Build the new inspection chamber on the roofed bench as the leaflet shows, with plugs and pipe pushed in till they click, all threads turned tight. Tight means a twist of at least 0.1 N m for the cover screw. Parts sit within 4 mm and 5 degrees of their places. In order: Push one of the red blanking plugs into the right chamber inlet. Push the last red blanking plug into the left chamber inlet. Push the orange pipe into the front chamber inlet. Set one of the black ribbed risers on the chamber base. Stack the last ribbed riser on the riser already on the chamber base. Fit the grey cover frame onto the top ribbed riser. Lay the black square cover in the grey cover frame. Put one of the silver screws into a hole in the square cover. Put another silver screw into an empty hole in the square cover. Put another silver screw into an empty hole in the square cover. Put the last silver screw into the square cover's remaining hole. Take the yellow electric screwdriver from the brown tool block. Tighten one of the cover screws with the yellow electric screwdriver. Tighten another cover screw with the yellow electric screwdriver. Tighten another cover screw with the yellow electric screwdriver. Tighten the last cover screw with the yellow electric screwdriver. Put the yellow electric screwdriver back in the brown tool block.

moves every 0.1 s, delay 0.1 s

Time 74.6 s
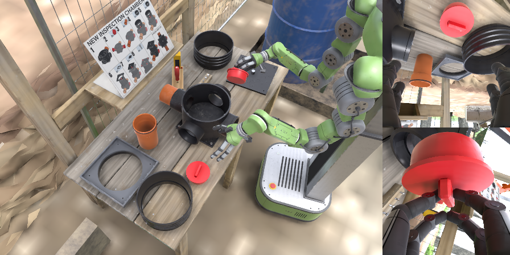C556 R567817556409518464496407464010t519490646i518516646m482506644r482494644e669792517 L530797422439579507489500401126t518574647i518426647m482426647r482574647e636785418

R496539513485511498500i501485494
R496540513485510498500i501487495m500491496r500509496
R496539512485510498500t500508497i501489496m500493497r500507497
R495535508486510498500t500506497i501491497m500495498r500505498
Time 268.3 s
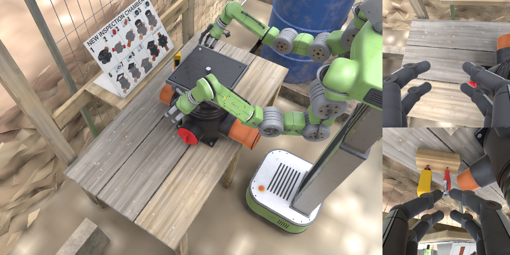C556 R518788571444582489520500402009t518488647i518512647m482513646r482489646e616748534 L482756436446582518545510589045t519530647i518469646m482469647r482531647e580748416

R507489496
R512480491500499500500
R518471487500499499500
R523463484
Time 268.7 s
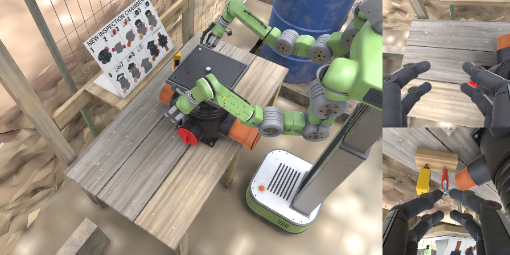C556 R521782569444582489521500402009t518488647i518512647m482513646r482489646e617749533 L482756436446582518545510589045t519530647i518469646m482469647r482531647e580748416

R526457482
R527455481499499499500
R527454480
R527455479499498499500e507490496
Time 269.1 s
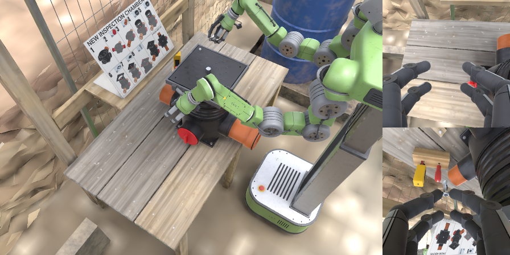C556 R531765562444582489521500402009t518488647i518512647m482513646r482488646e622749530 L482756436446582518545510589045t519530647i518469646m482469647r482531647e580748416

R527458475e505491494
R527461470499498499500
R526468463
R524474457499499498500
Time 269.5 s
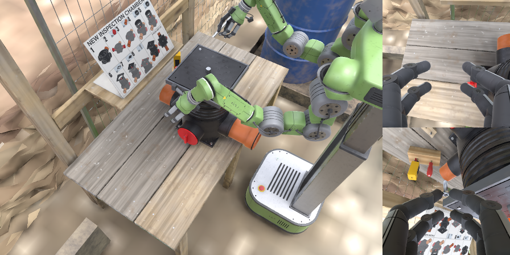C556 R542748551445582488522500403009t518488647i518512647m482513646r482488646e626746526 L482756436446582518545510589045t519530647i518469646m482469647r482531647e580747416

R522481451
R519488448499498498500
R517495446e517498472 Le499501500
R515498447
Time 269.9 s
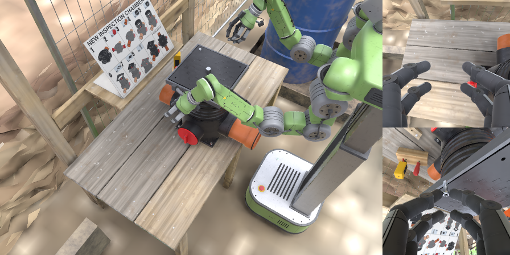C556 R550741530446583487523500403009t518488647i518512647m482513646r482488646e631744516 L482756435446582518545510589045t519530647i518469646m482469647r482531647e580748416

R514501450498499499500
R512506456
R509515467499499499500
R506521479
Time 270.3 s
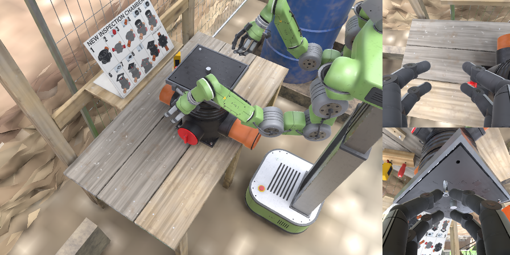C556 R555743511447583485524498403009t518488647i518512647m482513646r482488646e638746506 L482756435446582518545510589045t519530647i518469646m482469647r482531647e580748416

R503522490
R502518497
hold
R502502500
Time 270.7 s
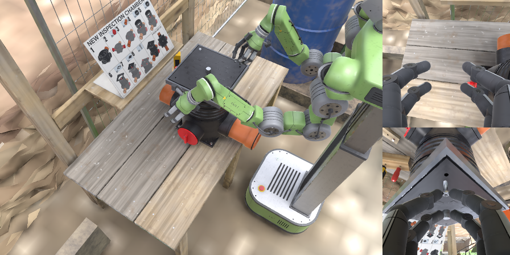C556 R556751507447584485524498403009t518488647i518512647m482513646r482488646e641753503 L482756436446582518545510589045t519530647i518469646m482469647r482531647e580748416

hold
hold
R502503499
R502506499499500499500
R502506499
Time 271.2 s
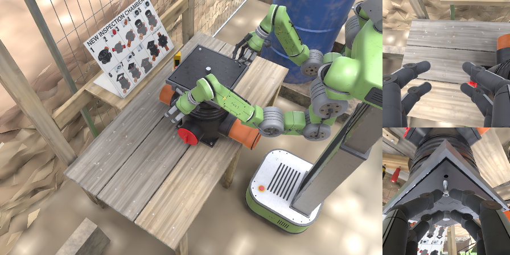C556 R556752507447584485524498403009t518488647i518512647m482513646r482488646e642754503 L482756436446582518545510589045t519530647i518469646m482469647r482531647e580748416

R502504500
R502504500
R501503500
hold
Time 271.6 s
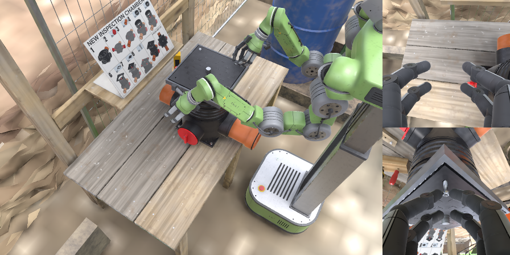C556 R556754507448584484524497403009t518488647i518512647m482513646r482488646e643755502 L482756436446582518545510589045t519530647i518469646m482469647r482531647e580748416

R501500500
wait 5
R502500500
hold
hold
hold
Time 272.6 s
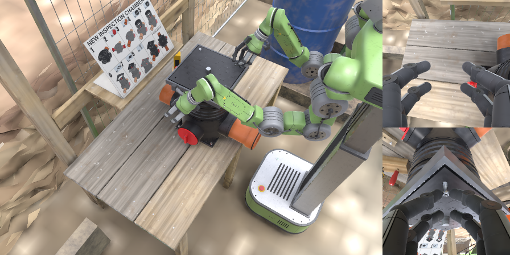C556 R556755507448584484524497403009t518488647i518512647m482513646r482488646e643755502 L482756436446582518545510589045t519530647i518469646m482469647r482531647e580748416

R502500501
R502502501500500501500
R502503501
R501503500499500501500
R501501500i500499500
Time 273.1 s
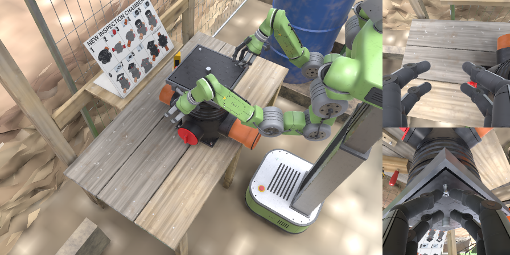C556 R556756507447584484524497403009t518488647i518512647m482513646r482488646e643756502 L482756436446582518545510589045t519530647i518469646m482469647r482531647e580748416

Rt500499500i500501500
Rt500498500i500502500m500502500r500498500
Rt500497500i500502500m500503500r500497500
Rt500497500i500504500m500503500r500497500
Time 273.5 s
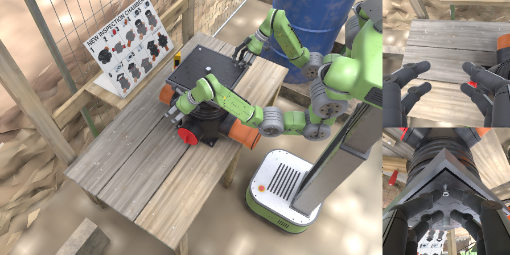C556 R556756507447583483524496403011t518486647i518513647m482514646r482488646e644757502 L482756436446582518545510589045t519530647i518469646m482469647r482531647e580748416

Ri500503500r500497500
Rr500498501
R502498500t500498500i500503500m500503500r500496501
R502494500i500502500
R504490501m500502500
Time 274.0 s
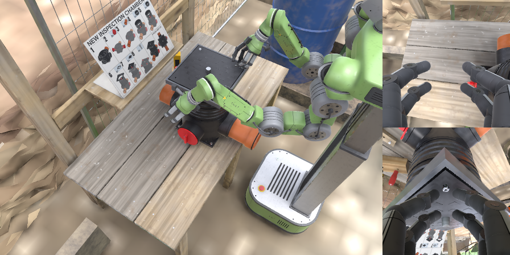C556 R556756507447583483524496403019t518483647i518517647m482517646r482483647e644757502 L482756436446582518545510589045t519530647i518469646m482469647r482531647e580748416

R507487502
R510487503
R510489503
R509492503
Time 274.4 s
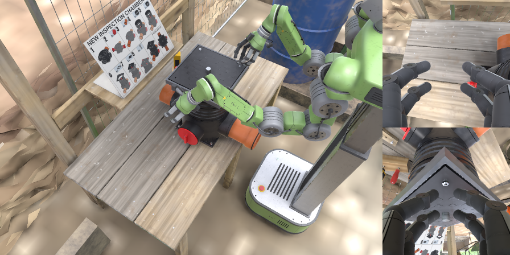C556 R559751508447583483524496403020t518482647i518518647m482518647r482482647e644754503 L482756436446582518545510589045t519530647i518469646m482469647r482531647e580748416

R506496502
R503498501
hold
hold
R501499510499502500500
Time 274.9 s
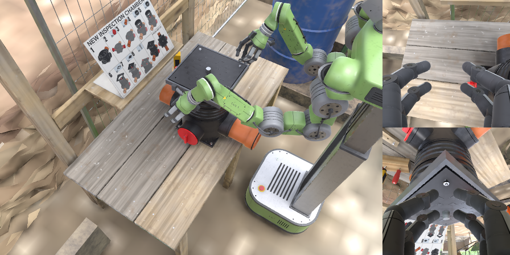C556 R560750508447583483524496403020t518482647i518518647m482518647r482482647e645752503 L482756436446582518545510589045t519530647i518469646m482469647r482531647e580748416

R502498522498505499500
R502498535497509499500
R501500544496511499500
R501505551496513499500
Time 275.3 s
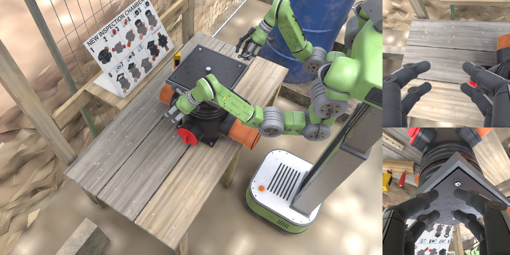C556 R560749516447583485518493402020t518482647i518518647m482518647r482482647e645751506 L482756435446582518545510589045t519530647i518469646m482469647r482531647e580748416

R501510553497515499500e494503519
R501519552498515499500
R501526548499515499500
R501533543500515499500
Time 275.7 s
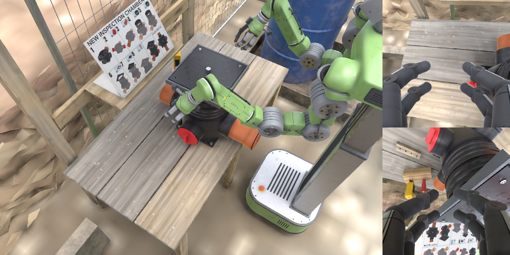C556 R560754538446584491498488401020t518482647i518518647m482518647r482482647e643752513 L482756436446582518545510589045t519530647i518469646m482469647r482531647e579748416

R501539538502514500500
R501544532503513500500
R501548528504513500500
R501550525504512500500
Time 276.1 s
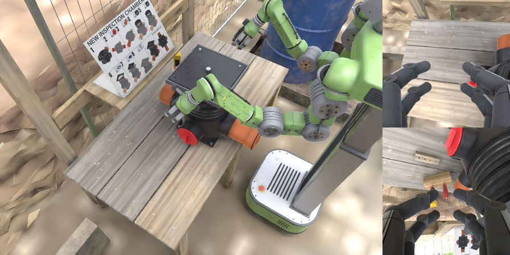C556 R560770555446584502479489403020t518482647i518518647m482518647r482482647e645760515 L482756436446582518545510589045t519530647i518469646m482469647r482531647e579748416

R501551523505512501500 L501499500
R501551523505512501500
R501551523505512500500
R501551524505512500500
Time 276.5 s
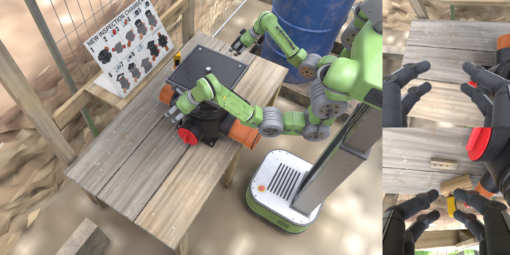C556 R560791565448584515463493407020t518482647i518518647m482518647r482482647e648770513 L482756436446582518545510589045t519530647i518469646m482469647r482531647e579748416

R501550522504511500500
R501546520504510501500
R500539517504509501500
R500530513503507500500
